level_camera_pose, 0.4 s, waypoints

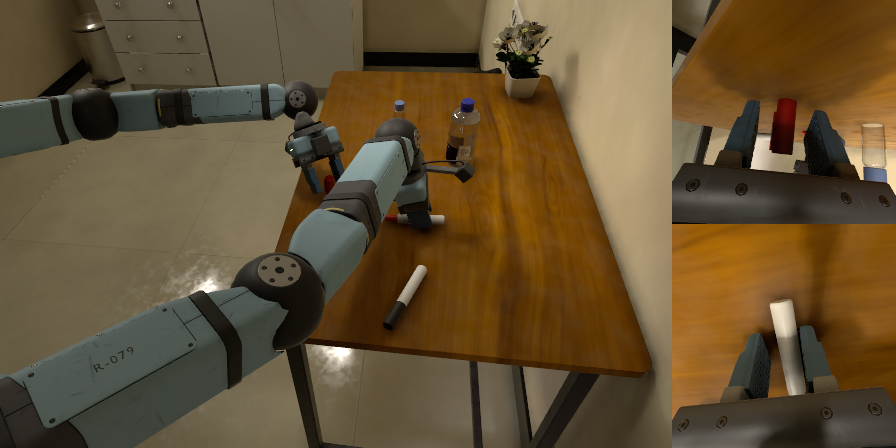R 128 625 669, 29 96 -3, -11 0 -99, 31. L -50 613 762, 29 80 -53, 88 0 47, 44. Camera 642, -4 69 72, 100 5 0
R532656417529596497489500401031 L488653440529580447588500547044

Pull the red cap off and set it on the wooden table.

R532645417529596497489500401055 L488642440529580447588500547060
